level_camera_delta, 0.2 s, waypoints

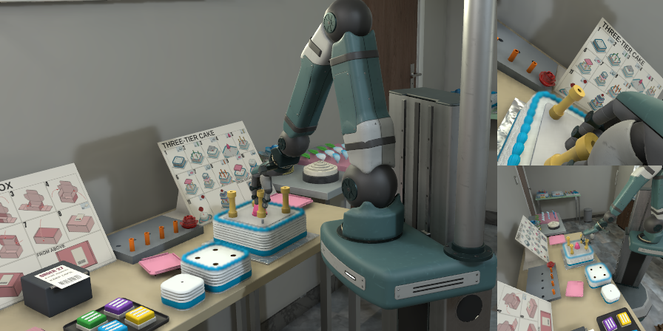R 14 504 1543, -7 99 12, -50 -14 86, 10, tips 15 33 125, 24 60 125, 7 57 126. Base. Camera 1413, -1 25 97, 100 5 0

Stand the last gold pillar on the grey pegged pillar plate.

R502504501500500500490t500505499i500499500m500497499 B500500500
